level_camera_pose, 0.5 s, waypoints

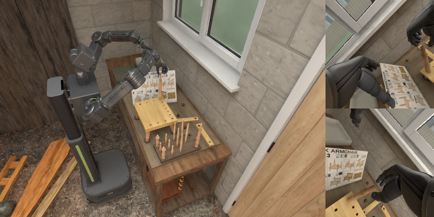R 0 807 1272, 0 100 0, 74 0 68, 25, tips 13 20 105, 18 59 106, 3 58 105, -11 59 102, -23 60 92. L -102 748 1409, 0 100 0, -92 0 -39, 81, tips 13 10 103, 18 -89 104, 3 -90 105, -11 -90 102, -24 -88 86. Base. Camera 1243, 1 68 73, 100 -2 0
R500702568500600500574500568025t500500500i500500500m500500500r500500500l500500500 L475687602500600500408500461081t500500500i500500500m500500500r500500500l500500500 B500500500

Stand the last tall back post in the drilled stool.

R529711528500600500583500556026i500500499
